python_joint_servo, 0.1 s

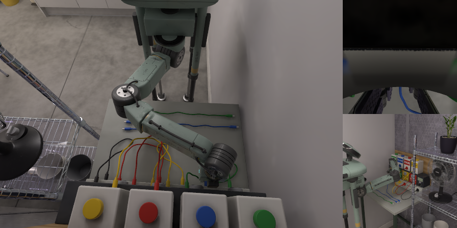R joints 27 105 -84 87 100 -95 61, 771 170 70, 8 0 -100, 0 -100 0, 22. Torso joints 571. Base. Camera 865 54 802, -45 -4 -89, -6 100 -2
arm.servo_j([0.471, 1.825, -1.462, 1.516, 1.749, -1.653, 1.071])
arm.gripper.move(0.022)
torso.move(0.571)
base.move(0.000, 0.000, 0.000)

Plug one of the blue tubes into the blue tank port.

arm.servo_j([0.476, 1.826, -1.460, 1.527, 1.750, -1.652, 1.077])
